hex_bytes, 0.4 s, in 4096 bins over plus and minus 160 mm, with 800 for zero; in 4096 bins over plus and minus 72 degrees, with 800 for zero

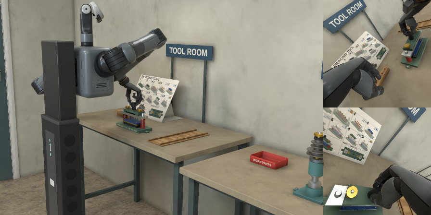R -162 435 2232, -1 100 2, 97 0 25, 17, tips 17 28 123, 25 60 125, 6 62 124, -14 43 57. L -372 377 2447, 0 100 0, -98 0 -21, 18, tips 17 -29 124, 25 -64 125, 6 -64 125, -13 -40 67. Base. Camera 1393, 0 20 98, 100 -1 0

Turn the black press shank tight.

7F07F98037FF7FB9C7CCA7F275582380D88B825800844815800800800800800800800800800D08800800800800800800800800800800800800800800800
